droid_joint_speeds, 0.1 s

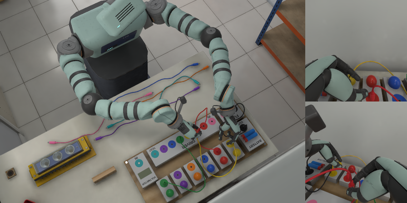R joints 116 34 -62 61 93 -67 91, 738 67 988, 4 62 -78, 100 -6 0, 1, tips 11 29 104, 13 49 105, 5 37 55. L joints 115 49 -76 55 96 -60 94, 823 143 960, 27 -56 -78, -88 -47 4, 11, tips 13 -23 104, 13 -56 105, 6 -37 61. Torso joints 86. Base. Camera 982 -268 2180, -34 19 -92, 50 86 -1

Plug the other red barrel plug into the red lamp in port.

[0.02, -0.17, -0.06, 0.06, -0.13, 0.03, 0.18, 1.00, 0.000, 0.000, 0.000, 0.000, 0.000, 0.000, 0.000, 0.000, 0.000, -0.18, 0.60, 0.32, 0.57, 0.41, -0.05, -0.64, 0.87, 0.000, 0.000, 0.000, 0.000, 0.000, 0.000, 0.000, 0.000, 0.000, 0.000, 0.000, 0.000, 0.00]
